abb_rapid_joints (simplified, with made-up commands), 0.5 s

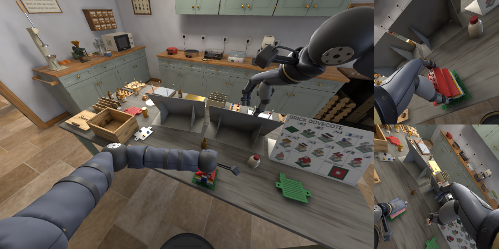R joints 130 60 -100 123 91 -79 56, 461 -204 482, 0 0 -100, 99 14 0, 43, tips 15 18 124, 24 76 126, 6 76 126, -10 40 66, -22 39 60. L joints 63 6 -94 99 26 -77 78, 452 -121 127, 0 -1 -100, -93 36 0, 90, tips 16 5 125, 23 -100 125, 6 -100 125, -10 -43 56, -22 -42 51. Torso joints 795. Base. Head 0 43. Camera 133 0 712, 73 0 -68, 0 -100 0
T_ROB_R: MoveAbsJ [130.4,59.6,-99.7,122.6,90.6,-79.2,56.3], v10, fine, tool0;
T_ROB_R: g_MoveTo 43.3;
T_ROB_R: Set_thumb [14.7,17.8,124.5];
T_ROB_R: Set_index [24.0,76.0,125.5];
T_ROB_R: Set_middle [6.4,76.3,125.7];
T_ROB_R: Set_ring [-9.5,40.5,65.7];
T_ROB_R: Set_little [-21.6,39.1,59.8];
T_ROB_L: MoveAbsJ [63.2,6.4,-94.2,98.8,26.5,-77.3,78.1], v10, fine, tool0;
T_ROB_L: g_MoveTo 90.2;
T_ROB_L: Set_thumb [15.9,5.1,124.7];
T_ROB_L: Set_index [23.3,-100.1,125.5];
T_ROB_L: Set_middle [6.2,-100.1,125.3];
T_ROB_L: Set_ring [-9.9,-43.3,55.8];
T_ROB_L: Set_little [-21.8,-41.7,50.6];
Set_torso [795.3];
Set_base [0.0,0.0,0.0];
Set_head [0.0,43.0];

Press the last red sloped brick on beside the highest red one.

T_ROB_R: MoveAbsJ [130.3,59.6,-99.7,122.5,90.5,-79.1,56.2], v10, fine, tool0;
T_ROB_R: g_MoveTo 43.0;
T_ROB_R: Set_thumb [14.8,17.6,124.5];
T_ROB_R: Set_index [23.9,75.3,125.5];
T_ROB_R: Set_little [-21.5,39.1,59.9];
T_ROB_L: MoveAbsJ [62.0,6.5,-94.9,97.5,25.1,-75.9,78.2], v30, fine, tool0;
T_ROB_L: g_MoveTo 75.4;
T_ROB_L: Set_thumb [15.9,-32.9,124.7];
T_ROB_L: Set_index [21.9,-78.3,127.6];
T_ROB_L: Set_middle [6.3,-79.9,124.3];
T_ROB_L: Set_ring [-10.0,-43.5,55.6];
T_ROB_L: Set_little [-21.4,-41.7,50.6];
Set_base [-0.1,0.0,0.0];
Set_head [0.1,43.0];
